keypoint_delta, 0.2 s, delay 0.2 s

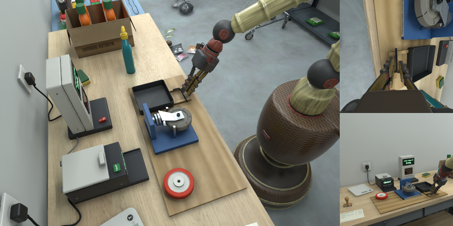R 49 703 724, -48 86 -17, -81 -51 -29, 14. Camera 754, -3 77 64, 100 3 0

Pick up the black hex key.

R494508498501500501501500501
